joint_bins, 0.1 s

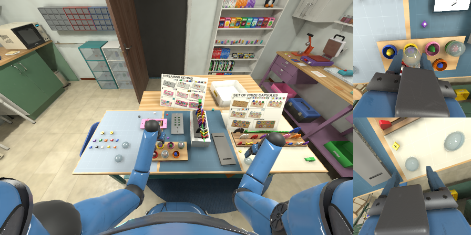R joints 39 13 103 0 -112 -29, 416 -489 904, 5 -4 -100, -17 -98 3, 73. L joints -13 12 106 0 -107 0, 520 114 920, 19 -5 -98, -23 -97 0, 48. Torso joints 707. Base. Head 0 49. Camera 108 -1 1630, 66 0 -75, 0 -100 0

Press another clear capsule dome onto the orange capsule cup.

128 128 127 128 128 128 199 128 128 128 128 128 128 119 128 128 128 128 128 128
